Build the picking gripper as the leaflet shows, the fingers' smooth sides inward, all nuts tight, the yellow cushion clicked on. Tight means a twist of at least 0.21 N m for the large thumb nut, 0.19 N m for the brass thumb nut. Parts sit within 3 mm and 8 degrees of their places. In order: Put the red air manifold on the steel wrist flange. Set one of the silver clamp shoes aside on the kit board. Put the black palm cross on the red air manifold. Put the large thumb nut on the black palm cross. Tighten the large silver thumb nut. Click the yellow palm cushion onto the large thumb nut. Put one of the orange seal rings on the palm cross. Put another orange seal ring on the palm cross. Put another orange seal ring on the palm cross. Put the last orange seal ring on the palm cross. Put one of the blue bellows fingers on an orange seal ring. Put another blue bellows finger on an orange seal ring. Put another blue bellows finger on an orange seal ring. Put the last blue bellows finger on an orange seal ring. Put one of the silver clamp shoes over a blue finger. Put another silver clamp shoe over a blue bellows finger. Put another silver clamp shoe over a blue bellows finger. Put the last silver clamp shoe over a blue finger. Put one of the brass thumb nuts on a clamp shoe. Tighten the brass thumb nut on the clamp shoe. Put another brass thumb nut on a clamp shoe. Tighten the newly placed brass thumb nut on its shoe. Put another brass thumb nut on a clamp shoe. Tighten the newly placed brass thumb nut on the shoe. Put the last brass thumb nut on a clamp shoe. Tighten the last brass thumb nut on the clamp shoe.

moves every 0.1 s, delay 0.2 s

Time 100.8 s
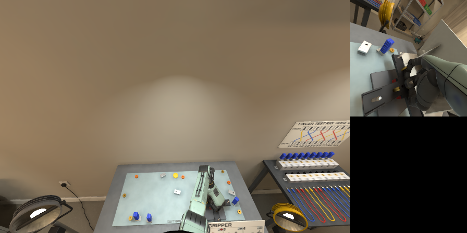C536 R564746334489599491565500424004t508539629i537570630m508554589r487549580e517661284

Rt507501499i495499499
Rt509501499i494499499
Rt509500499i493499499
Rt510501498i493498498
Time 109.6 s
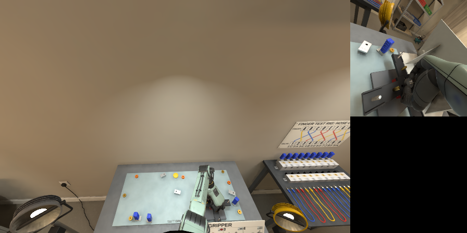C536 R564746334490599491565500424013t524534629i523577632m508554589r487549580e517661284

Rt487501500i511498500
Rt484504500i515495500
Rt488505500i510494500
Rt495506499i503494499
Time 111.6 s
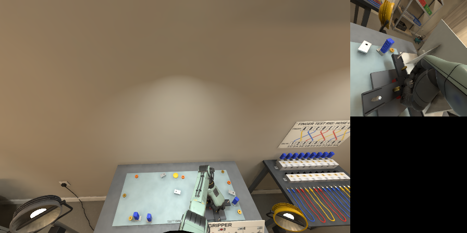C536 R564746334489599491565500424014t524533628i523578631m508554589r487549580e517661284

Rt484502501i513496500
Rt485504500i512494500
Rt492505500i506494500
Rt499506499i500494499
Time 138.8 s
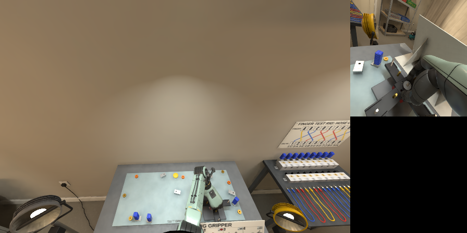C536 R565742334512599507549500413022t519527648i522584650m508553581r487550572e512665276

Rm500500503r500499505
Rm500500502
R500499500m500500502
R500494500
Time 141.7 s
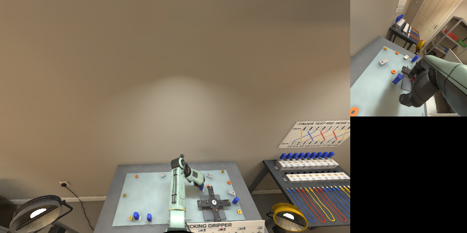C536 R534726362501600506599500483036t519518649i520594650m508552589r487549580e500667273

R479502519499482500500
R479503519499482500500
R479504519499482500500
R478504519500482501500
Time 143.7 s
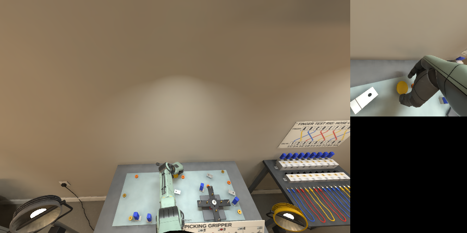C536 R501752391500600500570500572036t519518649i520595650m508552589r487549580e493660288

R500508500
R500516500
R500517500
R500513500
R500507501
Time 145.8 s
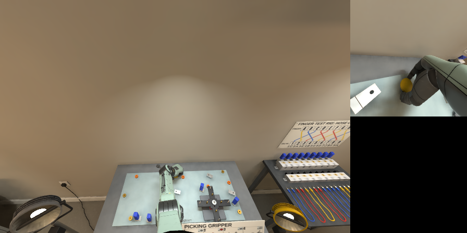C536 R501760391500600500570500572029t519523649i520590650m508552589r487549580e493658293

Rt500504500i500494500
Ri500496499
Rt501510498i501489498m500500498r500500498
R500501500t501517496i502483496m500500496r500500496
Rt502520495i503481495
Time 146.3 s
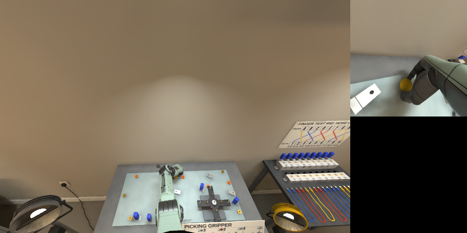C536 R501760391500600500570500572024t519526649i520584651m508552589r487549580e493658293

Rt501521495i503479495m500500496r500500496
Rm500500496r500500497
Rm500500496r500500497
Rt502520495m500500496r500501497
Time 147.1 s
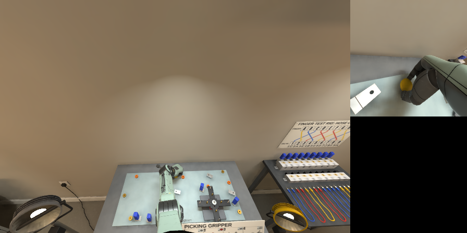C536 R501759391500600500570500572021t519527649i520583650m508553580r487550571e493658293

R505466495
R510465491
R515466487
R521468482
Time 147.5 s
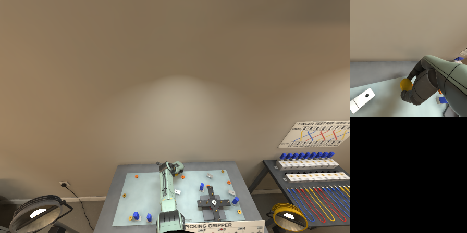C536 R502747390500600500570500572022t519527649i520583650m508554576r487551568e494663284

R528471476
R535476470
R538482467
R540488466
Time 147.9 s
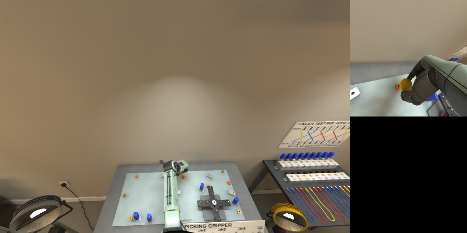C536 R511732382500600500570500572022t519527648i520583650m508554576r487551568e498668271

R541492465
R541495465
R540496465
R540498465
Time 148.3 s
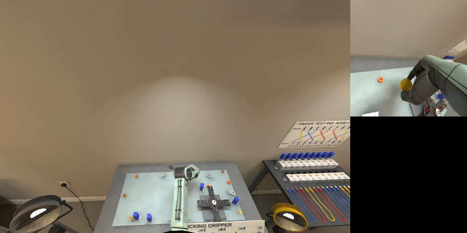C536 R528726367499600500570500572022t519527648i520583650m508554576r487551568e501671257

R540500465
R540502465
R540503465
R537506467
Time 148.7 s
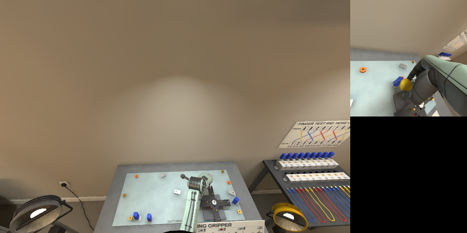C536 R546725352499600500570501572021t519528648i520583650m508554576r487551568e501672245

R533510472
R524514480
R512516489
R504513496
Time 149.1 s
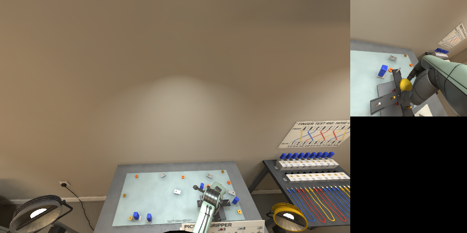C536 R562728337499600500570501572021t519528648i520583650m508554576r487551568e499672240

R500506500
hold
R500500500
hold
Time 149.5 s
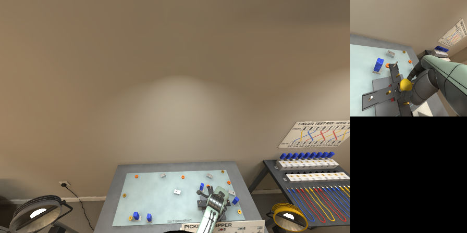C536 R565733334500600500570501572021t519528648i520583650m508554576r487551568e498672239

hold
hold
R500499500501500500500
R501498499504500501500
R502500499504500502500
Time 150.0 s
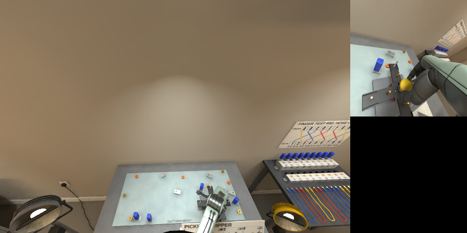C536 R565733334500600500570500572021t519528648i520583650m508554576r487551568e498672239

R501503499502500501500
R500505500
R500506500
R500505500
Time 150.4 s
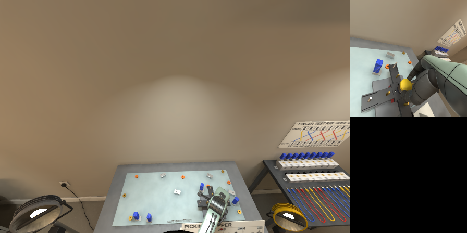C536 R566733334498600504570498572021t519528648i520583650m508554576r487551568e498672238

R500505500
R500505500
R500506500
R500506500
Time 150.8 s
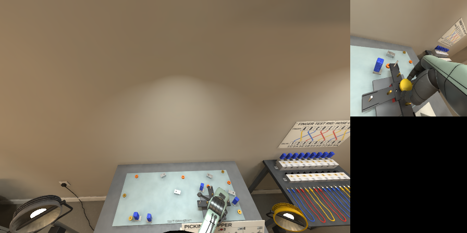C536 R566736334498600504570498572022t519527648i520582650m508554576r487551568e498672238

R500506500
hold
hold
R501501501500500500500
hold
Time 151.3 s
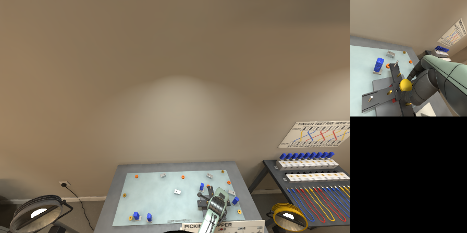C536 R566736335499600504570498572022t519526648i520582650m508554576r487551568e498672239

hold
R500501500
R500500500
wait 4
Rt501511499i501491498
Rt500499500i500499500
Ri500501500
hold
Rt500500499i500501500
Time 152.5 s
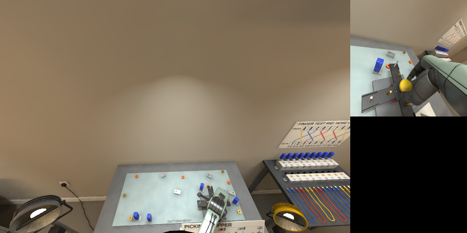C536 R566736335499600504570498572025t519524649i520583650m508554576r487551568e498672238

Rt500499500i500501500
Rt500496500i499505500m500500501r500500501
Rt500493500i499509499m500499506r500498506
Rt500495500m500500507r500499506
Rt500499500i500504500m500500507r500499507
Rt500502500m500500507r500499506
Rm500499506r500499505
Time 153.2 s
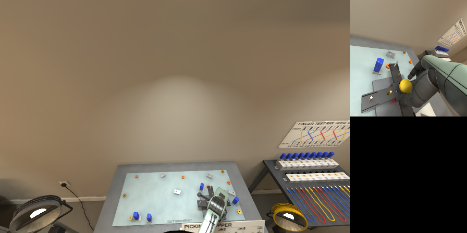C536 R566736335499600504570498572035t519518648i519591650m508553581r487549573e498672238

R500498500t500502500i500499500
R500495499
R500491499
R500489500
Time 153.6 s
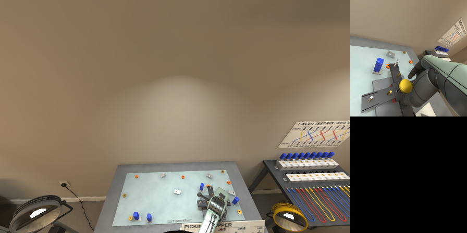C536 R566735335499600504570498572033t519520648i519592650m508552589r487548579e498672238

R499491500
hold
R500499500
Rm500500501
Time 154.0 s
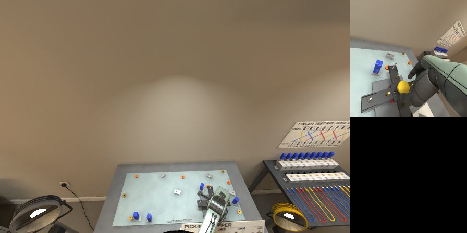C536 R566731334499600504570498572032t519521648i519592650m508552589r487548579e497672238

hold
Rt500499500i500502500
Rt500492502i500510502
Rt500480502i500517501
Rt500473500i500526499
Rt501477497i501521497
Rt501486497i501514497
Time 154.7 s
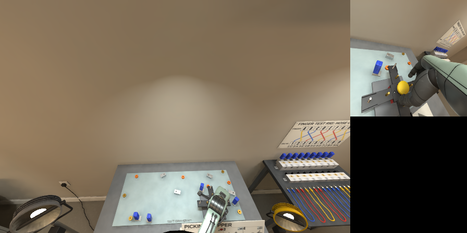C536 R566731334499600504570498572047t519511650i519602652m508552590r487548579e497672238

Rt500494498
hold
hold
R497492503499499500500t500506501i500499500
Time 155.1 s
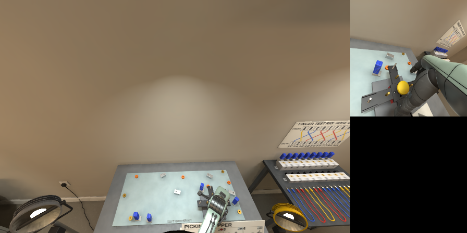C536 R566731334499600504570498572081t520488648i520624649m508552590r487548579e497672238

R493485508499498500500t500509501i500495501
R485484518498495498500t500511501i500493501
R476488527497493497500t500511500i500491501
R469491536496491496500t500511500i500490500
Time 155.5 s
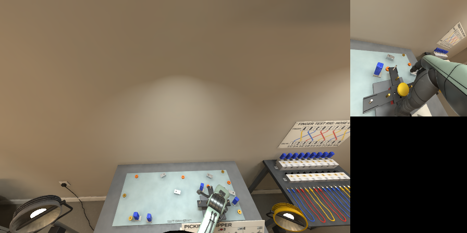C536 R564728336499600504569498573075t519493648i520623649m508552590r487548579e498672238

R465494540496489496500t500511500i500490500
R463497541496489496500t500509497i499490500
R463501540496489495500t500510490i499490497
R463503540497488495500t502511483i500490491
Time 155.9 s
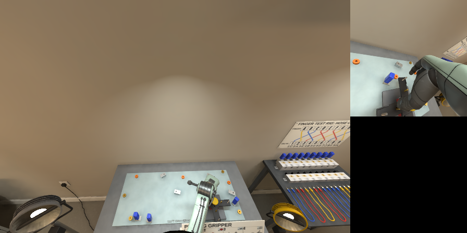C536 R552724350505600498558499581055t520507649i520610650m508552590r487548579e501672245

R464506540497488495500i502490486
R464510539498489495500t502506490i503491484
R465515538498490496500t501507496i502491490
R468523535498490496500t500503498i499501501
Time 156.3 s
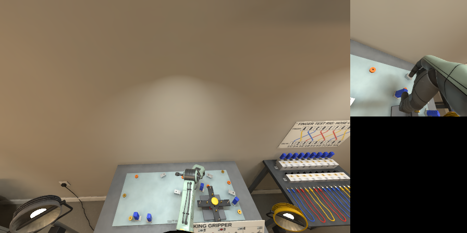C536 R536725368514599493543500590033t521521633i520595640m508552590r487548579e503671258

R472530531499491496500t500505498i499500502m500500498r500500499
R479537523500493497500t499496500i500498498m499500500r500500501
R485541516500495498500t500499500i501497496r500500501
R491542509t500502501i500498498m500500501
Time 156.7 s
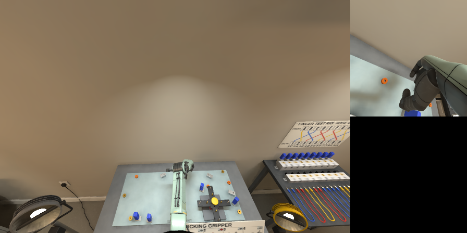C536 R522735383523597492530501595026t522526629i521590634m508552589r487548579e501667272

R496540505501498500500i501497500
R499534501t501502499i501496499m500500499r500500499
R500525500t501506497i501491497m500500496r500500496
R501515499t500499500i500499500m500501500r500500499
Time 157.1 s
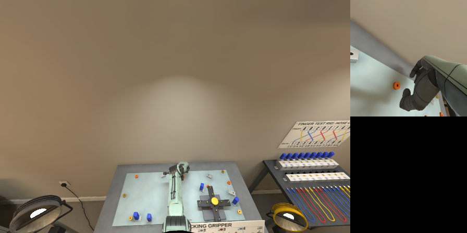C536 R517752389526596493525501597022t522528629i522586631m508552590r487548580e500663283

R501506499t500502500i500498500m501500500
Rt499498501i499504501m500500502r500500502
hold
Rr500500501
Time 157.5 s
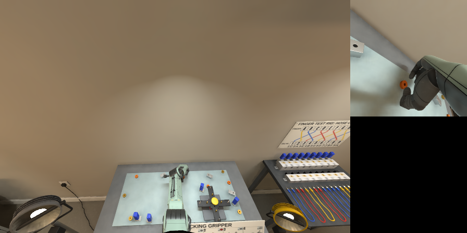C536 R517760389526596493524500597018t522530628i523581630m508553588r487548578e500661287

Rt500499500
hold
hold
R500506500
R500513500
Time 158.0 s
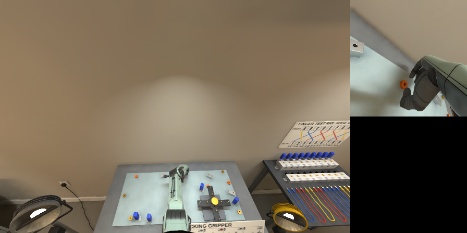C536 R517760389525597494524500597020t522529628i523584630m508552589r487548580e500662286

R501513500
R500510501
R500506500
hold
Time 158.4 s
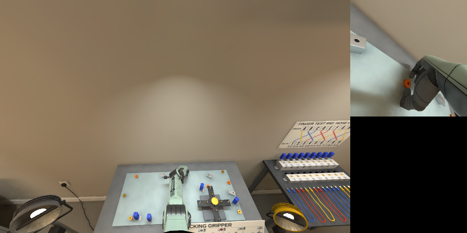C536 R517764389525597493524500597020t522529628i523584630m508552589r487548580e500660290

Ri500500501
hold
Rt500501500i500499501
Rt500505500i500496500
Ri500496500
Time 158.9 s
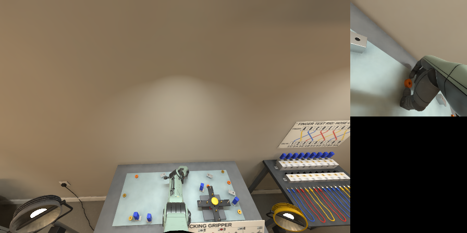C536 R517765389525597494524500597020t522529628i523584630m508552589r487548580e500659292

Ri500495500
Ri500496500
Rt500501500i500496501
Rt500502500i500496501
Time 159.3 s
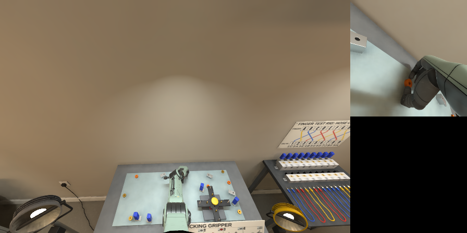C536 R517765389525597494524500597013t522533628i523579630m508552589r487548580e500659292

Rt500503500i500496501
Rt500503500i500495500
Rt500500499i500499500
Rt501502499i501498499m500500498r500500497
Rt501503498i501497498m500500496r500500496
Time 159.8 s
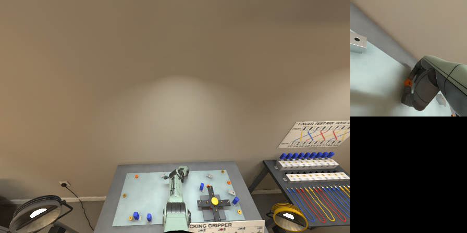C536 R517765389525597494524500597009t522535629i524575631m508552589r487548580e500659292

Rt501504499i501496499
Rt500504499i500496499m500500496r500500497
Rm500500496r500500497
Rm500500496r500500497
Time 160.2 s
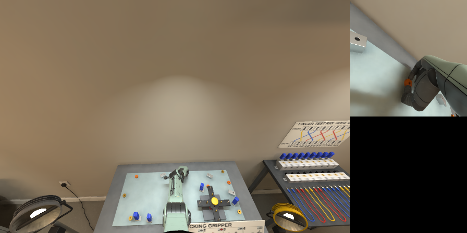C536 R517765389525597494524500597008t522536628i524575630m508552586r487548576e500659292

Rm500500496r500501497
R500499500m500500496r500501497
R500492500
R501482500500501500500t501503499m500501497r500501497
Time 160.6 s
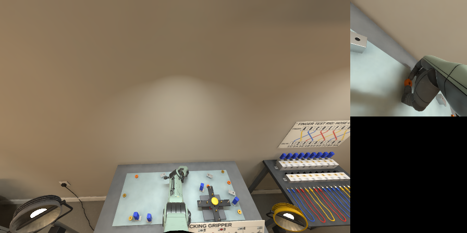C536 R517765389525597494524500597008t522536628i524575630m508552581r487549572e500659292

R502473498t500501499i500498499m500501499
R503469495500502500500m500500502r500501501
R506467491500504500500m500500503
R510466487500506500500t500502499i500497499r500500502
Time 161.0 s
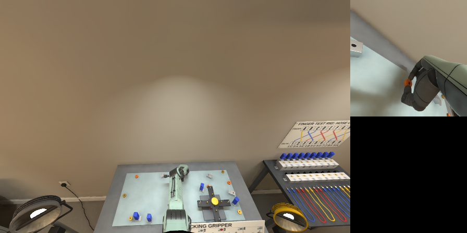C536 R518758388525597493525500597009t522536629i524575630m508553577r487550569e500662285

R514466482499508500500
R520469474499512499500t500503499i501496499m500500499r500500499
R525473467499516499500m500500498r500501498
R529480462499518500500m500500497r500501497
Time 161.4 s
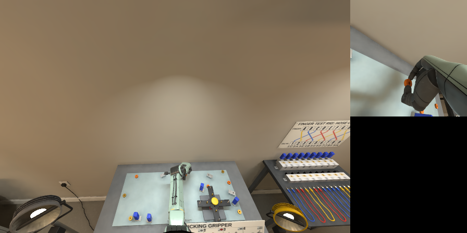C536 R522743382524597492533500594009t522536628i524575630m508553580r487550571e500667273

R531486460499519500500t500504498i500495498
R531491460499519499500m500501498
R531494460499519499500
R531497460499519499500
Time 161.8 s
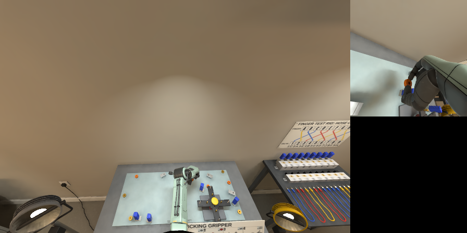C536 R533734366521597486556500583009t522536628i524574631m508553577r487551568e501670261

R531498459499519499500
R531499460499519499500
R531501460499519499500
R532503459499519499500
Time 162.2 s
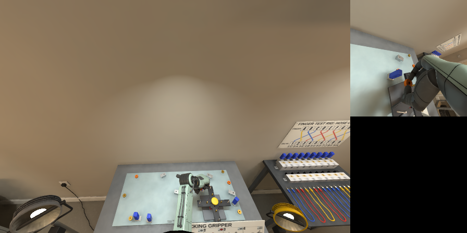C536 R546732348516597481577500564009t522536628i524574631m508554576r487551568e502672252

R531505460499518499500
R528508464499517499500
R523512470499514499500
R515515481499509499500
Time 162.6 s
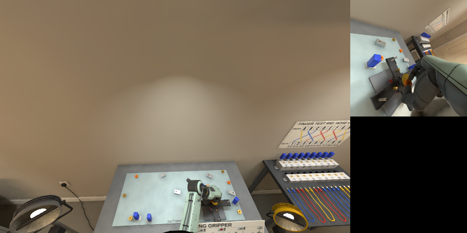C536 R559733331510597477591500541009t522536628i524574631m508554576r487551568e501672246

R507516492
R502511498
Rt500502500i500496499m500500501
Ri500497499m500499503r500499502
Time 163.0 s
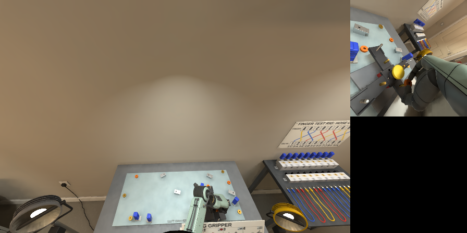C536 R566739322507597475596501528009t522536628i524574631m508554576r487551568e501672245

Rm500499504r500499503
Rm500499504r500499504
hold
hold
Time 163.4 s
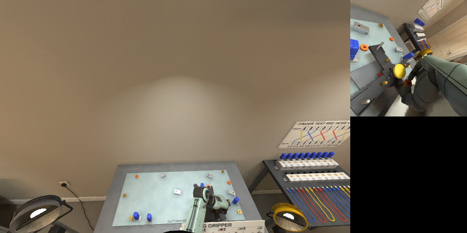C536 R566739322507596475596500528009t522536629i524574631m508553579r487551570e501672245

hold
R500500499500500502500
R500501499
R500504500
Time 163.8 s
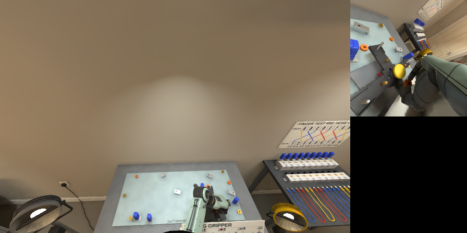C536 R566740322507596475596500528009t522536629i524574631m508553581r487550572e501672245

R500505500
R500505500
R500505500
R500505500
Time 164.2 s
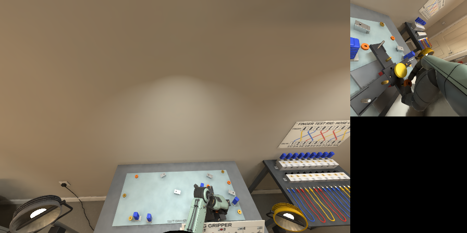C536 R566741321506597475596502528009t522536629i524574631m508553581r487550572e501672245

R500505500
R500505500
R500505500
R500506500
